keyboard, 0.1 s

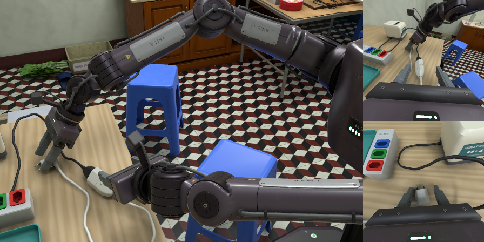R -347 631 704, -54 78 -31, -48 2 88, 54. L -128 540 569, -54 44 72, 80 0 60, 66. Camera 655, 0 59 81, 100 0 0

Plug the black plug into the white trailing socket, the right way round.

R> d2 r4 w1
